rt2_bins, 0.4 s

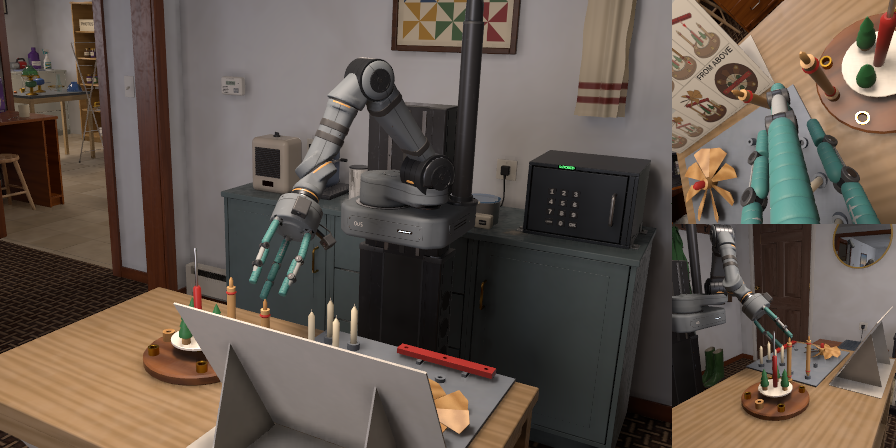R 613 20 180, 75 10 -65, 13 -99 0, 56. Base. Camera 1651 778 675, -83 -48 -27, -51 86 2

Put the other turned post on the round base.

0 145 150 115 130 125 137 143 128 128 128
